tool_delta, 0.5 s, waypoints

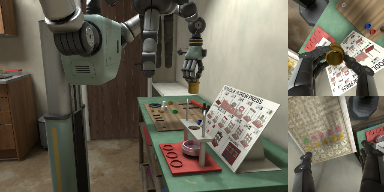R 19 29 397, 0 100 0, 15 0 99, 126, tips 0 -75 145, 23 74 147, 0 74 147, -23 74 147. L 234 143 998, 0 100 1, 74 0 67, 42, tips 0 27 144, 23 -23 146, 0 -32 147, -23 -23 146. Base. Camera 469, 0 22 98, 100 1 0

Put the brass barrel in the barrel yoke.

R500500500 L419401521500499508485t500484495i500504499m500518496r500503499 B500500500
